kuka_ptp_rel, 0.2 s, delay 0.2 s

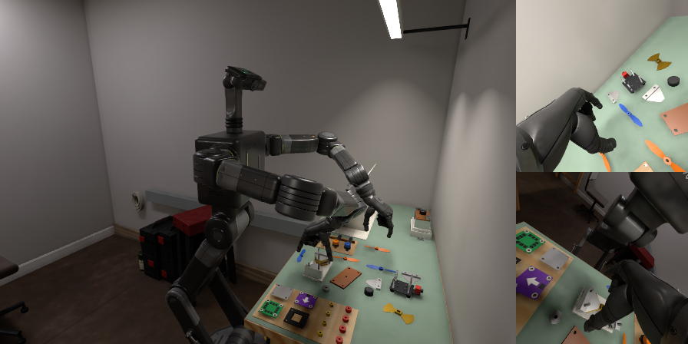R joints 88 26 -108 95 124 -81 -109, 324 -80 951, 0 0 -100, -99 17 0, 69, tips 15 -10 124, 15 104 124, 6 44 74, -10 40 66, -22 39 60. L joints 91 37 -106 100 56 -51 59, 530 103 983, 0 0 -100, -94 34 0, 44, tips 15 -6 124, 15 -87 126, 6 -44 74, -10 -40 66, -21 -39 59. Torso joints 380. Base. Camera 437 -945 1463, -34 91 -25, 94 35 0

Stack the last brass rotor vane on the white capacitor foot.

R: PTP_REL {A1 0.52, A2 3.91, A3 0.75, A4 -0.59, A5 1.12, A6 1.64, A7 4.01}
R: GRIP(62.8)
R: SET_thumb({thumb_x 0.0, thumb_y 8.2, thumb_z 0.7})
R: SET_index({index_x -0.1, index_y -8.0, index_z 0.9})
L: PTP_REL {A1 0.00, A2 -0.05, A3 0.00, A4 -0.02, A5 0.00, A6 -0.03, A7 0.02}
L: GRIP(43.4)
